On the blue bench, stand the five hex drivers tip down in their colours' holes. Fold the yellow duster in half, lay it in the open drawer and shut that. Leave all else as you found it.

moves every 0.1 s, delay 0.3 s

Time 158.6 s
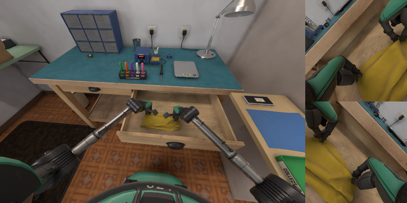C550 R535643337501600499495501600000t515538625i523550626m508550626r490543556l478542551e587596244 L491646347500600499461499408000t516448621i526453624m505461621r490457556l478458551e422596264 E505544

R500500500 L500500500t498510503i498496501m501488504r500501504l501501504
Li499497501m500489504r500502506l501502505
Lt498506501i499501500m500491504r500502506l501502505
Lt498506501i500502500
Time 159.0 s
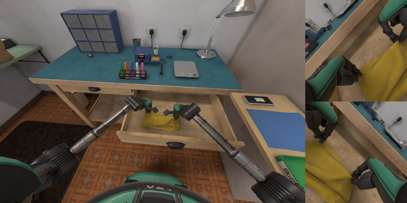C550 R535640337500600499495501600000t515538625i523550626m508550626r490543556l478542551e587596244 L491642347500600499460499408000t516448621i525450626m505459620r490458557l478459552e422595264 E505544

Lm499492505r500500501l500500501
Ri496484493 Lt498506501i500501500r500500499l500500499
Lt497505501
Lt497505501m499491506
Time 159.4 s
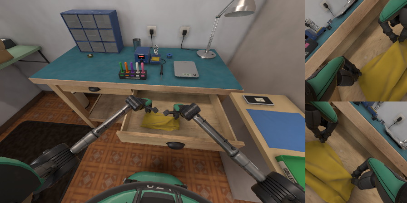C550 R535640337500600499495501600000t515538625i523550626m508550626r490543556l478542551e587596244 L491642347500600499460499408000t515449621i525450626m505459619r490459563l479461557e422595264 E505544

Li501500500r500499499l500499499
Lt497506501i501499500m498491506
hold
Lt496506501
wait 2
